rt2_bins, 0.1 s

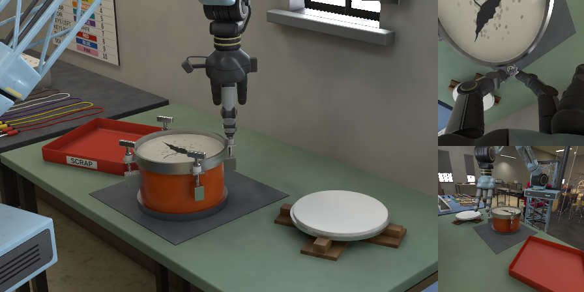R 794 -76 978, 0 0 -100, 87 50 0, 19, tips 0 -23 176, 30 125 157, 0 20 178, -30 125 157. Camera -557 -877 1555, 79 49 -37, 52 -86 -3

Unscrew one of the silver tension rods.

0 128 128 127 128 128 100 224 128 128 128 128 128 128 128 128 128 128 128 128
